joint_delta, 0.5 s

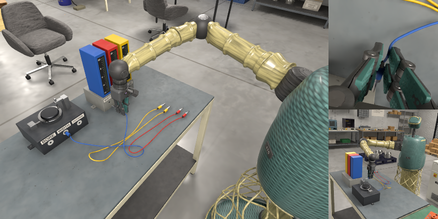R joints 101 50 73 98 93 79 -106, 787 -287 70, 4 -2 -100, 46 89 1, 13. Torso joints 623. Camera 551 472 804, 3 -73 -68, -100 -7 4

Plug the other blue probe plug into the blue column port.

R492507493467496498508487
